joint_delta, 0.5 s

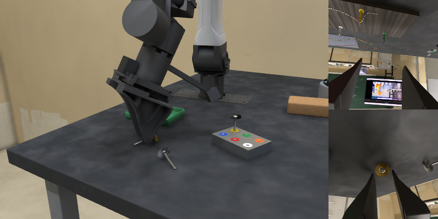R joints 2 2 128 27 108 37, 379 -315 17, 38 -29 -88, 62 79 1, 32. L joints 2 -46 144 34 91 -7, 294 302 120, 75 0 -66, 9 99 10, 75. Camera 847 -34 249, -84 -43 -32, -45 89 -3

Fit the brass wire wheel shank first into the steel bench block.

R500500500499500500486
